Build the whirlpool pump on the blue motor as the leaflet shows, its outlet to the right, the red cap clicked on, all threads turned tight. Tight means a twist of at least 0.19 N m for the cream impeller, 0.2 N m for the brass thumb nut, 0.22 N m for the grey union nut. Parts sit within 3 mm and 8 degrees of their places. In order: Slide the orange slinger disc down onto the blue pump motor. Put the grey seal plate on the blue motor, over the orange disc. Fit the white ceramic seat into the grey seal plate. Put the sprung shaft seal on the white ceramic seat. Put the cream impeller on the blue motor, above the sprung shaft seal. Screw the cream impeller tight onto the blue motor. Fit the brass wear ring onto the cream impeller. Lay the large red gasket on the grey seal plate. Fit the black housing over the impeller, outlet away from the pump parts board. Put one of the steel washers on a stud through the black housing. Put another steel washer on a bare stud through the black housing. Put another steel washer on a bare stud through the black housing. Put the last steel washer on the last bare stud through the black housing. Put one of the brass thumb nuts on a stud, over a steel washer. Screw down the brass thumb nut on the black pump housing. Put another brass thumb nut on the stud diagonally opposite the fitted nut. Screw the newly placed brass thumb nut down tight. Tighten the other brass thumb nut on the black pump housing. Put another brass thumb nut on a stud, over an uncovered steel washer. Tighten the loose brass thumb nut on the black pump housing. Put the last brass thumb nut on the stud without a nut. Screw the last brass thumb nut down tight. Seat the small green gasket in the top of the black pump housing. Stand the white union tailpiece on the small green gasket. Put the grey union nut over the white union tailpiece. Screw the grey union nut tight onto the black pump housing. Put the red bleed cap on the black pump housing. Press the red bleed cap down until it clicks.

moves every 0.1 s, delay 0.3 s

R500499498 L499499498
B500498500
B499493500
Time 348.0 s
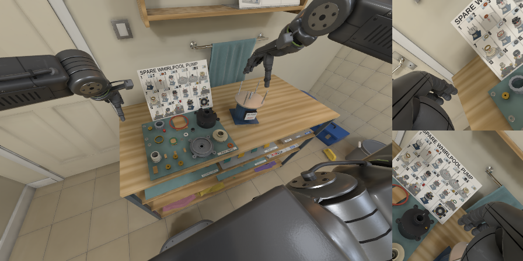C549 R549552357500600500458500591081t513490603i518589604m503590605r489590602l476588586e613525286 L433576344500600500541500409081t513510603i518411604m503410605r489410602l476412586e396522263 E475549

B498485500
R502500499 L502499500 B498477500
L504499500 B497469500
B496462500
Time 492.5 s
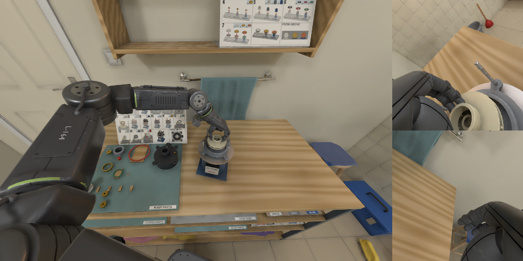C542 R619556290500600500531500595081t513490603i518589604m503590605r489590602l476588586e619529194 L522600353498600501401498514034t514483605i520437606m505437605r492464548l482465543e434545328 E518542

L499499498t498491498m501505499
hold
L499499498500502500500t497491498
L499499499t499489498
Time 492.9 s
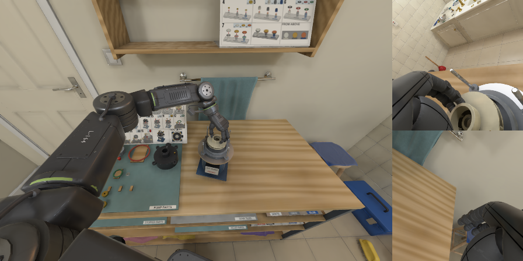C542 R619556290500600500531500595081t513490603i518589604m503590605r489590602l476588586e619529194 L522600353500600500426500568034t514484605i520437606m505437605r492464547l482465543e445551330 E518542

Lt499487498i500506499m500506499
Lt500486497m500507498
Lt500488498m500506499
Lt500495499i499502499m500502499
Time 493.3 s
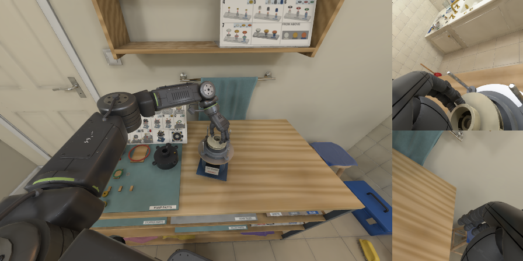C542 R619556290500600500531500595081t513490603i518589604m503590605r489590602l476588586e619529194 L523600352500600500430501571034t512484605i520438606m505437605r492464547l482465543e447551330 E518542

Lt500501500i499500500m500499500
Lt500502500i499499500
Lt500502500i500498500m500498500
Lt500502500i500497500m500497500
Lt500503500i500496500m500496500
hold
Lt500501500m500499500r500500501l500500501
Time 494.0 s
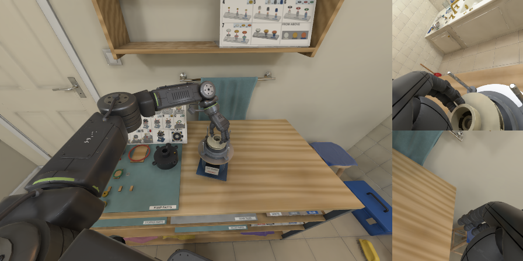C542 R619556290500600500531500595081t513490603i518589604m503590605r489590602l476588586e619529194 L523600352500600500430501571039t513487605i520436605m505435605r492464547l482465543e447551330 E518542

Lr500502505l500502505
L498499499500499500500r500501504
L498499499500489500500l500501502e492496500
L498500499500475500500r500500502l500500501
L498500500501457500500l501500501
L498499500501441500500e458477492
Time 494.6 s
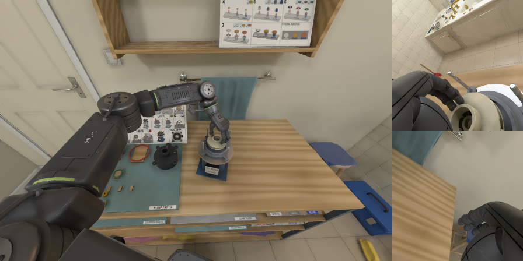C542 R619556290500600500531500595081t513490603i518589604m503590605r489590602l476588586e619529194 L523600352500600500430501571044t513489605i520433605m505433605r492465551l482467547e447551330 E518542

L498499499501431500500r500500502l501500501
L499499498500427498500l500500502e475446486
L500499498500430497500
L499499498500436497500r500500501e507443486
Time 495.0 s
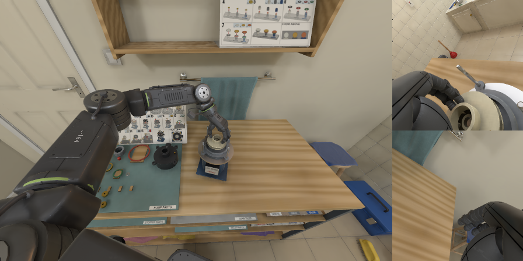C542 R619556290500600500531500595081t513490603i518589604m503590605r489590602l476588586e619529194 L522600353499600501409499542044t513489605i520433605m506433605r492465553l482467548e438548329 E518542

L499500497500440498500r500501501e511468493
L499499498500437498500e515488499
L500499500501431498500
L500499502502425498500
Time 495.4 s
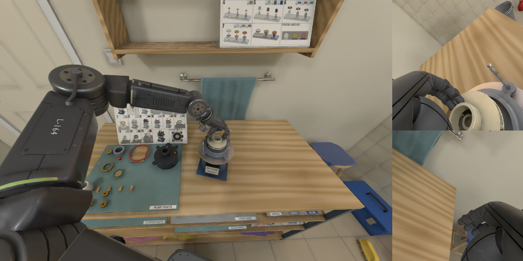C542 R619556290500600500531500595081t513490603i518589604m503590605r489590602l476588586e619529195 L523600353498600501405498468043t513489605i520433605m506433605r492465555l482467550e434532325 E518542

L500499501502422499500m499500500e556490502
L500499500502422500500e570479494
L499499499502426501500e576474487
L499498499502445501500
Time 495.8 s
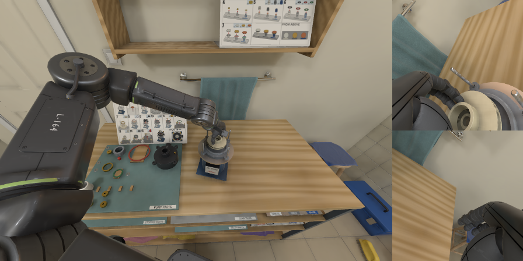C542 R619556290500600500531500595081t513490603i518589604m503590605r489590602l476588586e619529195 L522600352499600499447498415043t513489605i520433605m506433605r492466555l482467550e440528325 E518542

L498498499502467501500e538488490
L498498499
hold
L498499499500498500500m501500500
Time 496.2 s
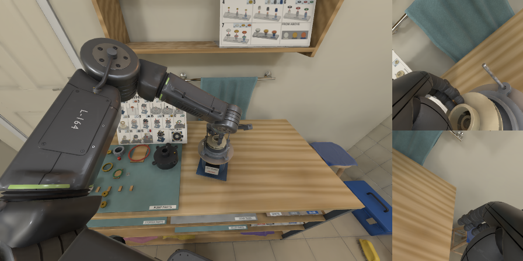C542 R619556290500600500531500595081t513490603i518589604m503590605r489590602l476588586e618529194 L522600353500600500520500402044t513489605i520433605m505433605r492466555l482467550e459522323 E518542

hold
hold
L500500499t500497500i500503500m500503500
L499500499t500495500i500505500m500505500
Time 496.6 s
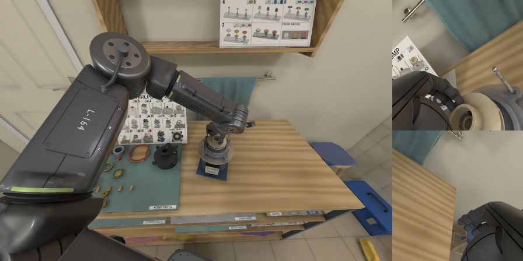C542 R619556290500600500531500595081t513490603i518589604m503590605r489590602l476588586e619529194 L522600353500600501533501406044t513489605i520433605m505433605r492466555l482467550e463520321 E518542

Lt500495500i500505500
Lt500499500i500501500m500501500
Lt501488498i499505499m500504499r500500499l500500499
Lt502474492i499512497m499511496r500500498l501500498
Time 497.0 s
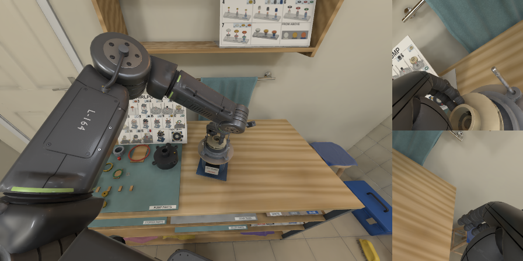C542 R619556290500600500531500595081t513490603i518589604m503590605r489590602l476588586e619529194 L522600353500600500533500406040t513487605i520435606m506435605r492466555l482467550e463520321 E518542

Lt504462485i498519495m499518493r500500497
Lt503465487i498517495m499516494l501500498
L499499500500502500500t503467488i498518495r500500498l501500498
L499499500500511500500t503472491i499515497m500514496r500500498
L498499500500524500500t503478494i499512498m500510498r500500498l500500498
L498499500500540500500t502484497i499508499m500507499r500500498l500500498
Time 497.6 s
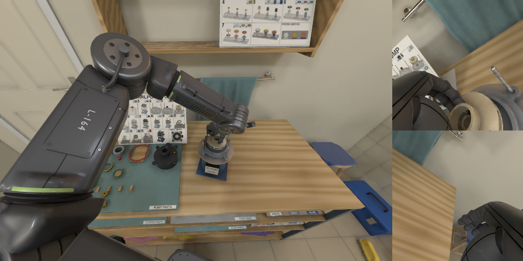C542 R619556290500600500531500595081t513490603i518589604m503590605r489590602l476588586e619529194 L522600352500600500533500406033t512483604i520438605m505438604r492466553l483467548e463520321 E518542

L498499500500554500500t501488498i499506499m500505499r500500498e451508507
L499500500500562500500t499491498i500505499m501504499r500500498l500500498
L499500499500566500500t499493499i500504500m501502500r500499498
L498500499500568499500t498494499i500503500r500499499l500499499e446522504
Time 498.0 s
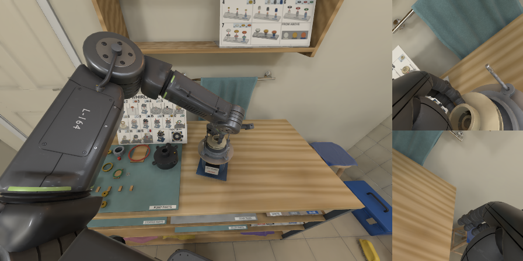C542 R619556290500600500531500595081t513490603i518589604m503590605r489590602l476588586e619529195 L522600353500600500515500401033t514484605i520438605m505438605r492467551l483467546e459520322 E518542

L498500498500568499500t499490498i499504499m500503499
L498499499500567499500t499487497i499507498m500505498r499499500e463528504
L499499500501565498500t500485497i499508498m500507498r499499499l500499499e471540507
L499499500500564498500t501482496i499511498m500510497
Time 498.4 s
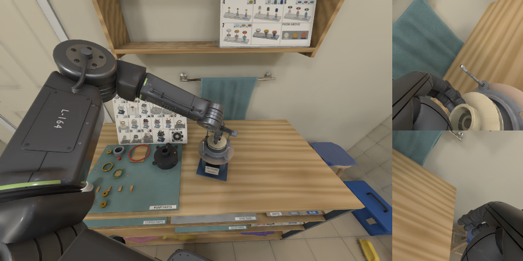C542 R619556290500600500531500595081t513490603i518589604m503590605r489590602l476588586e619529194 L523600352499600499451499413035t513485605i520437606m505438605r492466548l482467544e443524324 E518542

L499499501500565497500t502475493i499514497m500513496r500499499
L498499500499567498500r500499499
L499499500499569498500t500477494i498513498m500511497
L499499499498569498500t499479495i498512498m500510498e539530510
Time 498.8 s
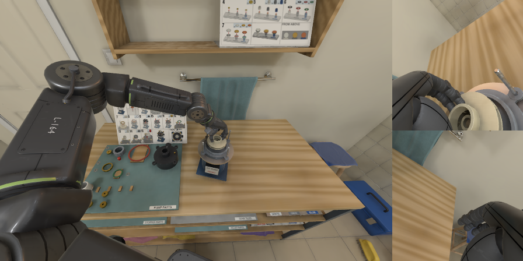C542 R619556290500600500531500595081t513490603i518589604m503590605r489590602l476588586e619529194 L523600352498600500406498465034t513484604i520438605m505438605r491465548l482466543e433534325 E518542

L499499498498568498500t499482495i498510498m500508498l500499500
L499499498498553498500t498486496i499509498m501507498e545506505
L499499498499533498500t498490498i499507499m501505499
Lt498491498i499506499
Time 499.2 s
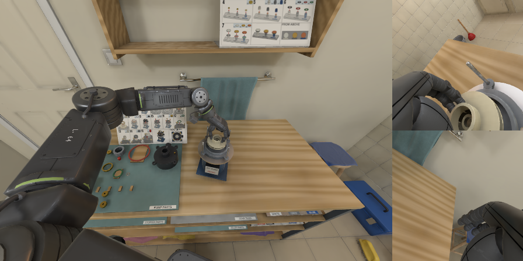C542 R619556290500600500531500595081t513490603i518589604m503590605r489590602l476588586e619529194 L522600353498600501406498534033t514483604i520437605m505438605r491464547l482465543e437548329 E518542

Lt498488498i499507499m500506499
Lt499486497
L499499499t499485497i499508498m500507498
Lt500487498i499507499m500506498
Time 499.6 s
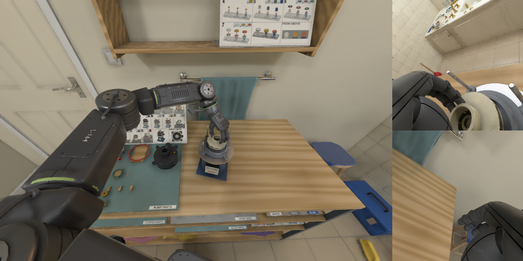C542 R619556290500600500531500595081t513490603i518589604m503590605r489590602l476588586e619529194 L522599352500600500430500572034t513484604i520438605m505438605r491464547l482465543e447549330 E518542

Lt500495499i500503499m500503499
Lt500501500i500499500m500499500
Lt500501500i500498500m500498500
Lt500502500i500498500m500498500
Lt500502500i500498500m500497500
Lt500503500i500497500m500497500
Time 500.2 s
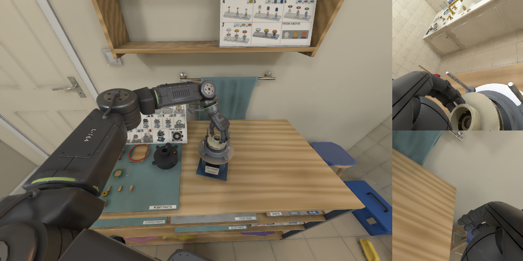C542 R619556290500600500531500595081t513490603i518589604m503590605r489590602l476588586e619529194 L522599352500600500431500572037t513486604i520436605m505437605r491464547l482465543e448549330 E518542

hold
Lr500502502l500500502
L499499499500489500500r500502505l501502504
L499499499500475500500r500501504l501502505
L498500500500456500500r500500503l500501503
L498500500500441500500r500500502e458478492
L498499499500433499500t500499500l500500501
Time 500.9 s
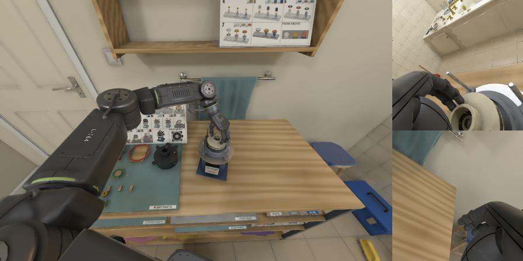C542 R619556290500600500531500595081t513490603i518589604m503590605r489590602l476588586e619529194 L523599352500600500430500571044t512489604i520433605m505433605r491466549l482465545e447549330 E518542

L499499499501430499500r500500502
L499499498500432497500l500500501e493438484
L499499498500437497500r500500502l500500501e511434483
L498499497500442497500e516451487
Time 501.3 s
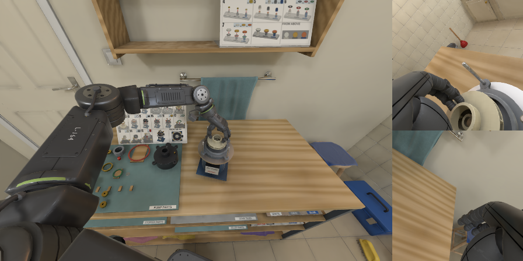C542 R619556290500600500531500595081t513490603i518589604m503590605r489590602l476588586e619529194 L523600353498600501404498526044t512489604i520433605m505433605r491466553l481466548e436544328 E518542

L499499497500440498500i499499500e514482496
L499499499500433499500r500500501e518502504
L500499501501426499500
L500499503502423499500e547500505
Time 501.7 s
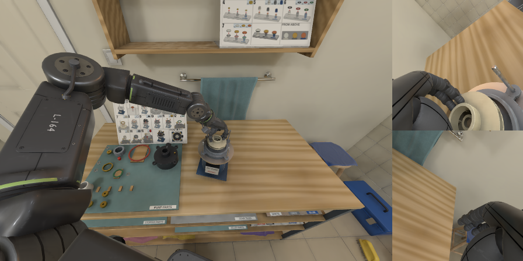C542 R619556290500600500531500595081t513490603i518589604m503590605r489590602l476588586e619529195 L522600353499600500409499458043t513488604i520433605m505433605r492466555l482466549e436526324 E518542

L500499502503422499500e563488498
L500499500502424500500e571483492
L499498498502440501500
hold
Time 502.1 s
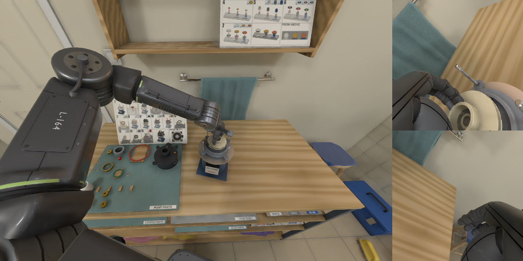C542 R619556290500600500531500595081t513490603i518589604m503590605r489590602l476588586e619529195 L523600352499600498459498409043t513488604i520433605m505433605r492466555l482466549e443526325 E518542

L498498498501482501500
hold
hold
hold
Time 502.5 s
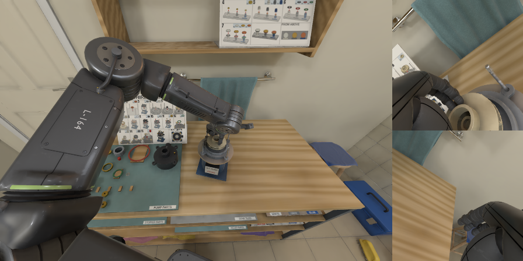C542 R619557290500600500531500595081t513490603i518589604m503590605r489590602l476588586e618529194 L522600353500600500525500403043t513488604i519433605m505433605r492466555l482466549e460522323 E518542

Lt500498500i500502500m500502500l501501501
Lt500495500i500505500m500505500
hold
Lt500496500i500505500m500504500
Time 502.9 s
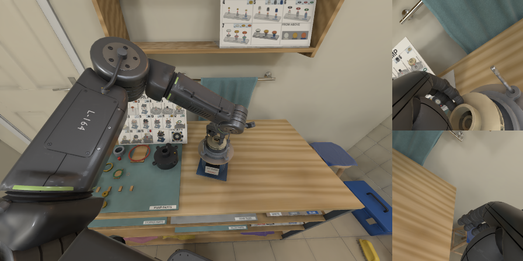C542 R619556290500600500531500595081t513490603i518589604m503590605r489590602l476588586e619529194 L522600353500600500531500405043t513488604i519433605m505433605r492466555l482466549e462522322 E518542

Lt501489498i500504499m500505498r500500499l500500499
Lt502474493i499511498m500512496r500500497l500500498
L499500499500501500500t504463485i498517495m500517493
L499500500500509500500t503466487i498516496m500516494l501500498
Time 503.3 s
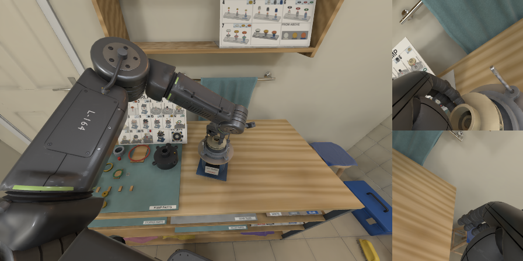C542 R619556290500600500531500595081t513490603i518589604m503590605r489590602l476588586e619529194 L522600352500600500531500405036t513485605i520437605m505437605r492466556l482467550e462522322 E518542

L498499500500522500500t503468489i499517496r500500498l501500498
L498499500500540500500t502472491i499515497m500514496r500500498e469497501
L498499500500556500500t502477493i499512498m500512497r500500498l500500498
L499500500500568500500t501482495i498508498m500508498r500500498l500500498e443510504
